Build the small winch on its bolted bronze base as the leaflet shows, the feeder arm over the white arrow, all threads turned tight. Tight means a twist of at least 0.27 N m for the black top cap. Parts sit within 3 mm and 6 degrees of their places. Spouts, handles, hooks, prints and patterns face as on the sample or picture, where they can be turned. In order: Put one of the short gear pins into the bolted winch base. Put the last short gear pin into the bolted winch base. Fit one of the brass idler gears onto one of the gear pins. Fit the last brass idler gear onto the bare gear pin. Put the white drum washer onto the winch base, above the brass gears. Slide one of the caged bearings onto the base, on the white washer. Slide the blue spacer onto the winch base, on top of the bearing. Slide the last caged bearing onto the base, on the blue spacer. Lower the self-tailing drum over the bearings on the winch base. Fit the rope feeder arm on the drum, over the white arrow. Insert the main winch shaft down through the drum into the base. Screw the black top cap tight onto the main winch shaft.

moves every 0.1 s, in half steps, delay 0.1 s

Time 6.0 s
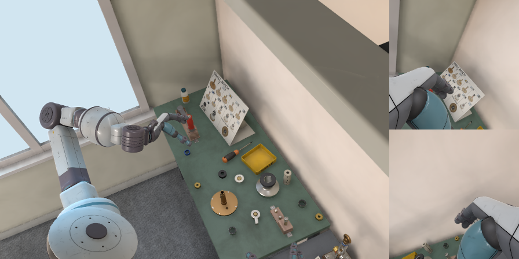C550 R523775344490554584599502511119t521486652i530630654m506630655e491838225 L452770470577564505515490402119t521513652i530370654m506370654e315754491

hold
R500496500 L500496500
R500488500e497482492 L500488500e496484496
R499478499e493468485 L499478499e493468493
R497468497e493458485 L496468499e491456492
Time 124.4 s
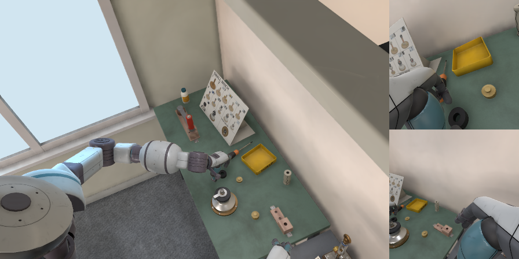C550 R515782342471588537578500563119t521486652i530630654m506630655e468781209 L482859470501600499441500419029t524476633i525408635m508445593e352800473

L500526500
L499516499
hold
hold
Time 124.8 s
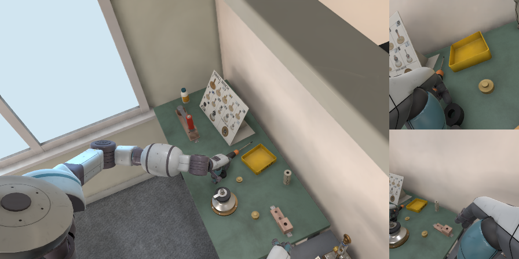C550 R515782342471588537578500563119t521486652i530630654m506630655e468781209 L481862470500600500442500419029t524476633i525408635m508445593e352801472

L500502500t500497500i500503500
Lt500496500i500505500
Lt500496500
Lt500496500i500505500
Lt500497500i500505500
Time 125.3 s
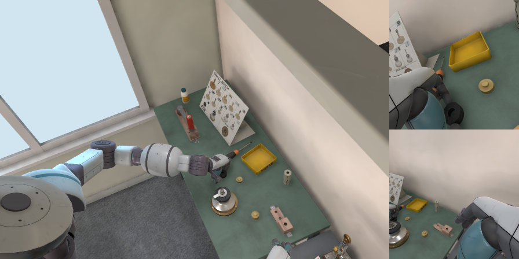C550 R515782342471588537578500563119t521486652i530630654m506630655e468781209 L481862470500600500442500419022t524472633i525413635m508445593e352801472

Lt500499500i500500501
Lt500499499i500502499
Lt501496498i501505498m500501496
Lt501493497i501508497
Lt501494498i501507498m500500496
L501486499t500492498i501508498m500500496e500490508
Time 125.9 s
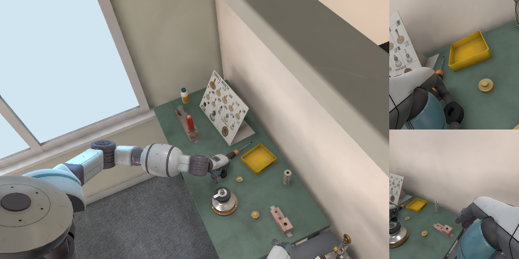C550 R515782342471588537578500563119t521486652i530630654m506630655e468781209 L481862470500600500442500419019t524470632i525415634m508446589e352802472

L504464496t500495499i501506499m500500496
L508438483500504500500t500496499i501505499m500500496
L511420466499510499500t500498500i501504499m501500496
L509412450500516500500m501500496
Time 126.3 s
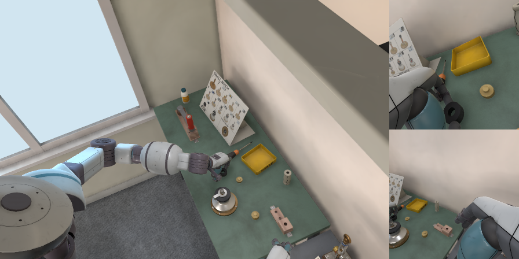C550 R515782342471588537578500563119t521486652i530630654m506630655e468781209 L483853468500600500440500420019t524470633i525414635m508446584e353798474

L503416436500516500500t500497499i500505498m500500496e517480514
L500424425500516500500t500496498i500506498m500499497
L495434418499516501500t500495498i501507498
L494446411499518501500t500494498m500499499
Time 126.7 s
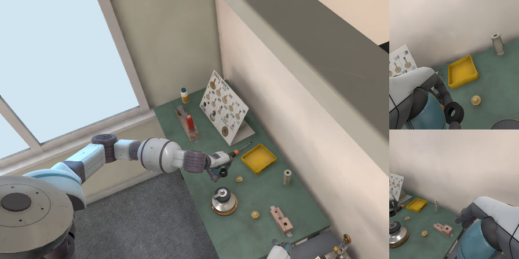C550 R515782342471588537578500563119t521486652i530630654m506630655e468781209 L483836453501600500431501428019t524470633i525415635m509445580e357796476

L494460405499516501500t500493498i501508497
L495480415499514501500e528510488
L499498438499510501500
L499508466t501493498
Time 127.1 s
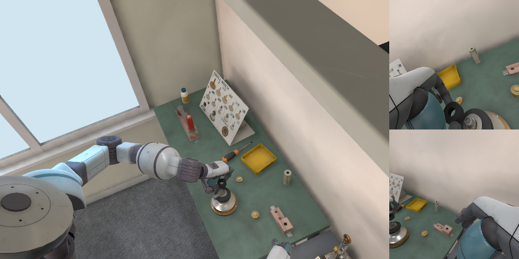C550 R515782342471588537578500563119t521486652i530630654m506630655e468781209 L482828435501600500423501436019t524470633i525415635m509444579e362798474

L500508486499502501500t501496499i501506499
Lt500498499i500504499
hold
hold
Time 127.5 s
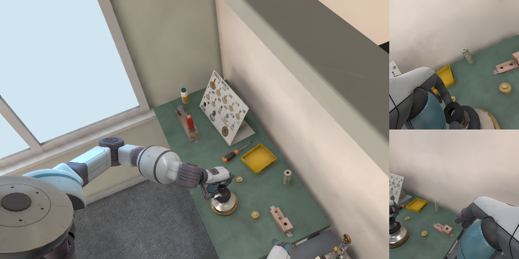C550 R515782342471588537578500563119t521486652i530630654m506630655e468781209 L482829432500600500422500437020t525470633i525414635m509444579e363799473

Le500488508
Le505466524
Le508452532
Li501505498e509448534
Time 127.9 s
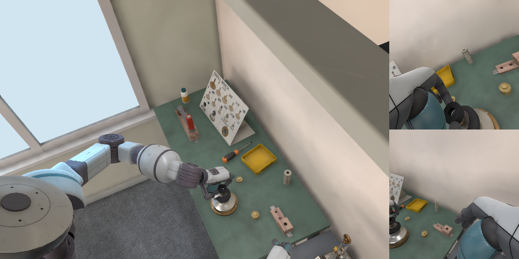C550 R515782342471588537578500563119t521486652i530630654m506630655e468781209 L482830432500600500422500437020t524470633i525414635m509444579e364793477

Le509448531
Lt500497499e511448529
Le510450527
Lt500498499e512450525
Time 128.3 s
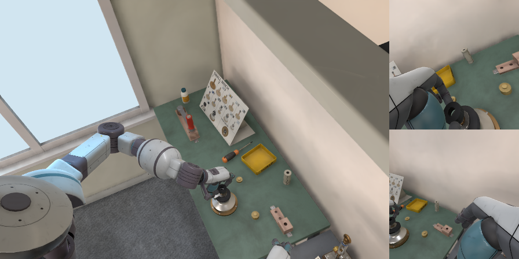C550 R515782342471588537578500563119t521486652i530630654m506630655e468781209 L482830432500600500422500437020t524470633i525414635m509444579e366782483

Lt500497499e512450522
Lt500498499e513450521
L501498501e513452518
Le513454518
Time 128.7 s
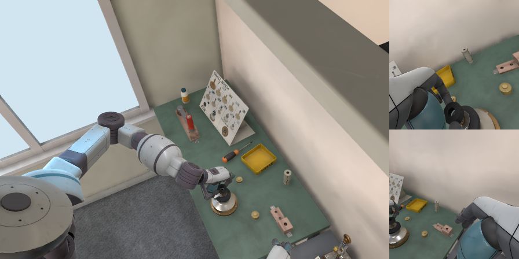C550 R515782342471588537578500563119t521486652i530630654m506630655e468781209 L482830432500600500422500437020t525470633i525415635m509444579e369772488

Lt500497499e513452515
L500500500500500500500t500498499e514452514
Lm500500501e514452514
Le516454512
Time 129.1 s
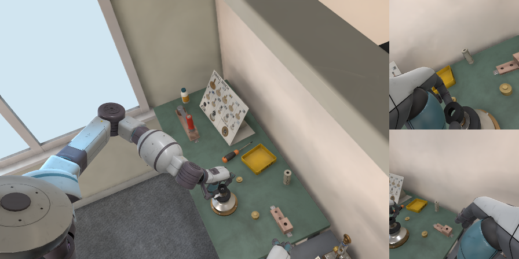C550 R515782342471588537578500563119t521486652i530630654m506630655e468781209 L482830432500600500422500437020t525470633i525415635m509444579e372761491

L500498500t500497499e511466508
Lt500498499e504484504
hold
hold
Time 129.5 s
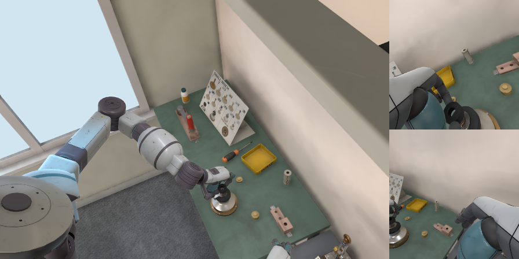C550 R515782342471588537578500563119t521486652i530630654m506630655e468781209 L482830432500600500422500437020t525470633i525415635m509444580e374757492

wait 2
L497504500501500499500
L496508499
L496512499501500499500
L499514499
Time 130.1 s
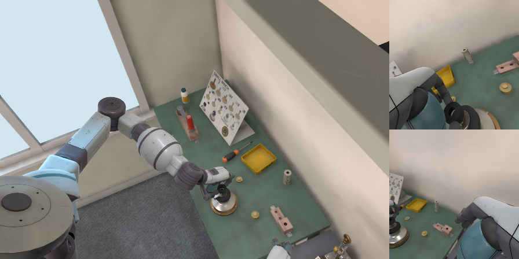C550 R515782342471588537578500563119t521486652i530630654m506630655e468781209 L481831432501600500422501437020t525470633i525415635m509444580e373758492

L500514500
L500516500
L500516500
L500516500
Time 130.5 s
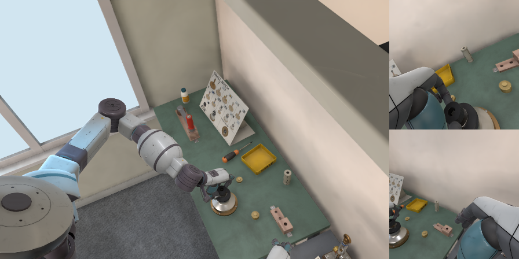C550 R515782342471588537578500563119t521486652i530630654m506630655e468781209 L481834432501600501422501437020t525470633i525415635m509444580e373760491

hold
hold
L500500500
hold
L500500500499502499500
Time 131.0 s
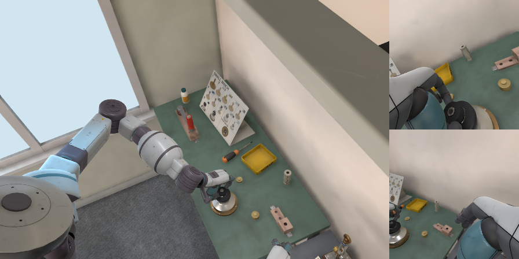C550 R515782342471588537578500563119t521486652i530630654m506630655e468781209 L481835432501600500422501437020t525470633i525415635m509444580e373760491

L500500500499518499500
L501500501500540500500e471474513
L503500503500562500500
L504502501500578500500t499497499
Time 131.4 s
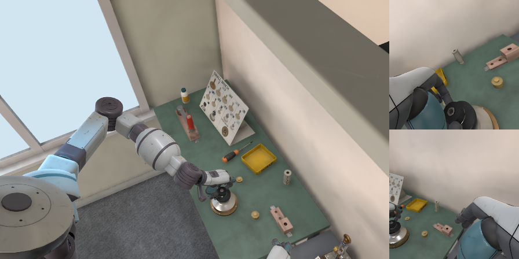C550 R515782342471588537578500563119t521486652i530630654m506630655e468781209 L481836432501600500408501461020t525470633i525414635m509444580e368756493

L503500500499580499500t499496499i501506498m500500499e461456515
L503502500497578500500t499495499i501507498
L503502500497570500500t500494499i501509497
L501502499497562500500
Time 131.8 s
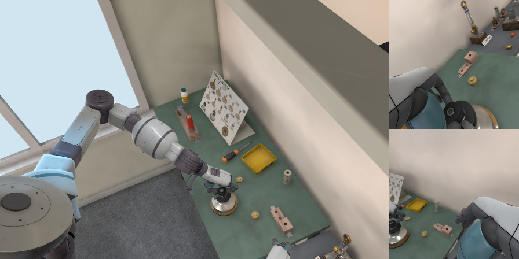C550 R515782342471588537578500563119t521486652i530630654m506630655e468781209 L482836432501600500401501516020t524470633i525415635m509444579e362747496

L501502499497558500500t501493498e518452504
L501502499497556500500
L501500499499552501500
L501502499499550501500
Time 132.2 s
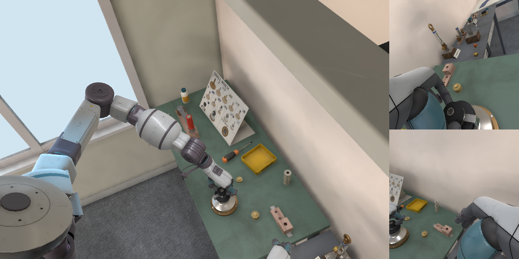C550 R515782342471588537578500563119t521486652i530630654m506630655e468781209 L483836432501600499416502554019t524469633i525415635m509444579e367739496

L501500499500550500500t501494499e518516495
L500500497500556500500e517546491
L501500496500562500500e521564487
L500502497499568501500
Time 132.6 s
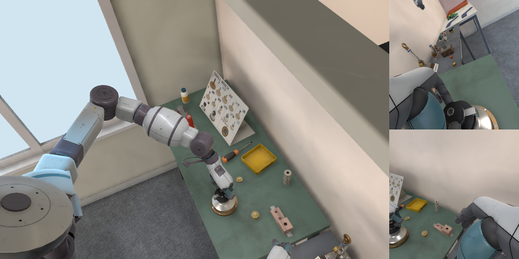C550 R515782342471588537578500563119t521486652i530630654m506630655e468781209 L483836432501600499444502583019t524470633i525415635m509444579e371747495

L500502494499578501500
L500502494500584500500
L498502496500586500500e583512471
L498502496501586501500
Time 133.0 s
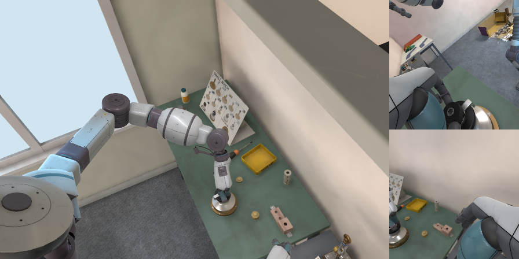C550 R515782342471588537578500563119t521486652i530630654m506630655e468781209 L483836431501600497501503600019t524470633i525415635m509444579e385753490

L497502494503586503500
L496502496503586503500e585498463
L496502496503586500500
L496502496503586500500e577478463
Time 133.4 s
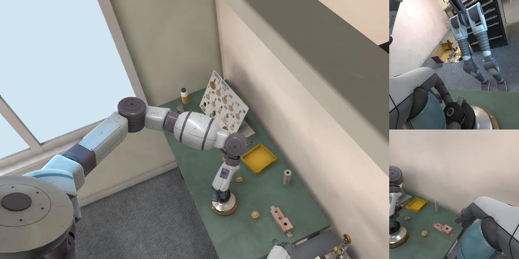C550 R515782342471588537578500563119t521486652i530630654m506630655e468781209 L483836430500600497560502580020t524470634i525415635m509444579e402753482

L494502497504586501500
L494502500504586501500e563476466
L494502500504586501500
L494500500503586500500e542478476
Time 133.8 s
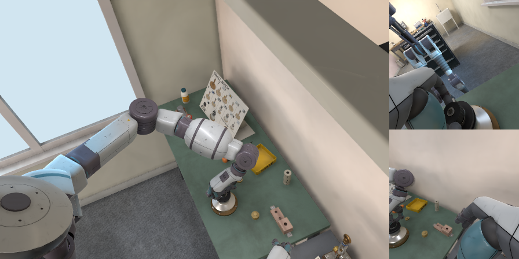C550 R515782342471588537578500563119t521486652i530630654m506630655e468781209 L482836429498600498596502528020t524470634i525416635m509444579e414749475

L496502502503586500500e539462479
L494502503504578498500e535448484
L496500502504562498500e525452488
L497500503503542500500e518464493
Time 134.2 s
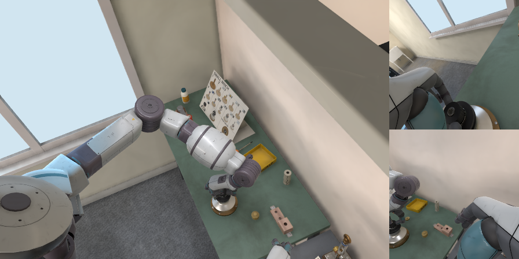C550 R515782342471588537578500563119t521486652i530630654m506630655e468781209 L481836429498600499596501472020t525470634i525416635m509444579e421740472

hold
hold
hold
L500502503501500499500
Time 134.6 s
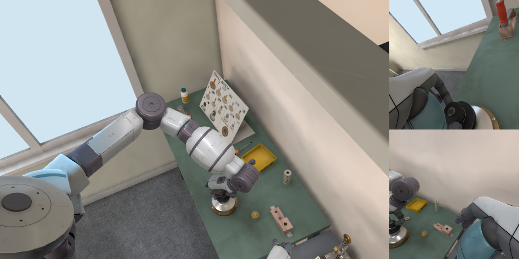C550 R515782342471588537578500563119t521486652i530630654m506630655e468781209 L481836430498600500593502464020t525470634i525416635m509444579e422738472

Lt500496499i501504499
Lt501500500i500501500
Lt500501500i500499500
hold
Lt500501500i500499500
Lt500502500i500499500
Lt500506500i499495500m500500501
Lt499506501i499494500m500501506
Lt499504500m500500507
